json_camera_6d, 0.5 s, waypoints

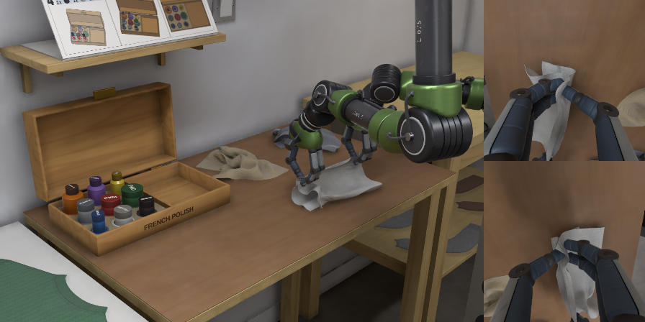R 309 -8 1677, -1 92 39, 61 31 -72, 0, tips 0 -7 142, 12 8 144, -12 9 144. L 154 44 1553, -1 92 39, -74 -26 62, 0, tips 0 5 141, 12 -9 144, -12 -8 144. Base. Camera 1527, 1 -92 -39
{"right": {"position": [0.309, -0.008, 1.677], "rotation": [0.789, -0.230, 0.570, 0.615, 0.314, -0.724], "gripper": 0.000, "thumb": [0.000, -0.007, 0.142], "index": [0.012, 0.008, 0.144], "middle": [-0.012, 0.009, 0.144]}, "left": {"position": [0.154, 0.044, 1.553], "rotation": [-0.670, 0.280, -0.687, -0.742, -0.265, 0.616], "gripper": 0.000, "thumb": [0.000, 0.005, 0.141], "index": [0.012, -0.009, 0.144], "middle": [-0.012, -0.008, 0.144]}, "base": [0.000, 0.000, 0.000]}

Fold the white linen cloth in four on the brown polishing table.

{"right": {"position": [0.276, 0.005, 1.726], "rotation": [0.789, -0.230, 0.570, 0.615, 0.316, -0.723], "gripper": 0.000, "thumb": [0.000, 0.013, 0.130], "index": [0.012, -0.008, 0.136], "middle": [-0.012, -0.009, 0.135]}, "left": {"position": [0.119, 0.056, 1.601], "rotation": [-0.670, 0.281, -0.688, -0.743, -0.267, 0.614], "gripper": 0.000, "thumb": [0.000, -0.014, 0.130], "index": [0.012, 0.009, 0.136], "middle": [-0.012, 0.010, 0.135]}, "base": [0.000, 0.000, 0.000]}
